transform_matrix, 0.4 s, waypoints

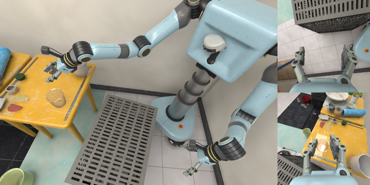R 786 -443 250, 67 -43 -61, -47 -88 11, 40. L 489 249 74, 33 -23 -92, -87 -45 -20, 104. Camera 792 120 756, -46 -37 -81, -74 66 12
right matrix: 0.577 -0.471 0.667 0.786 -0.213 -0.876 -0.434 -0.443 0.789 0.108 -0.605 0.250; gripper: 0.040
left matrix: 0.368 -0.868 0.332 0.489 -0.863 -0.452 -0.226 0.249 0.346 -0.204 -0.916 0.074; gripper: 0.104

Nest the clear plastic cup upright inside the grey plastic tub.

right matrix: 0.576 -0.471 0.668 0.785 -0.213 -0.875 -0.434 -0.443 0.789 0.108 -0.605 0.210
left matrix: 0.367 -0.868 0.333 0.490 -0.863 -0.452 -0.226 0.249 0.347 -0.204 -0.915 0.035
